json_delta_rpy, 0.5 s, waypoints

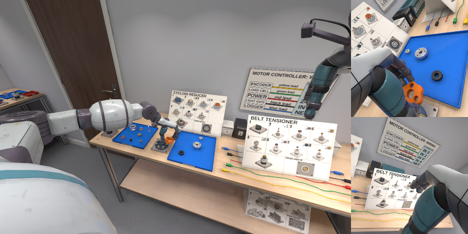R 694 0 483, 0 0 -100, 100 0 0, 119, tips 21 -13 152, 30 130 154, 6 130 155. L 633 528 90, 0 -1 -100, -93 36 0, 51, tips 21 -19 153, 33 -90 155, 9 -91 154. Camera 155 59 663, 64 56 -53, 66 -75 0

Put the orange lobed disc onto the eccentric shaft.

{"right": {"position": {"x": -0.6, "y": -0.3, "z": 0.5}, "rotation": {"roll": -0.1, "pitch": 0.0, "yaw": 0.0}}, "left": {"position": {"x": -15.7, "y": 55.7, "z": -9.6}, "rotation": {"roll": 0.0, "pitch": -0.2, "yaw": 13.7}, "grip": 0.30, "thumb": {"thumb_x": 0.7, "thumb_y": -9.0, "thumb_z": -0.8}, "index": {"index_x": -0.2, "index_y": 4.7, "index_z": -0.6}, "middle": {"middle_x": -0.1, "middle_y": 3.8, "middle_z": -0.8}}}
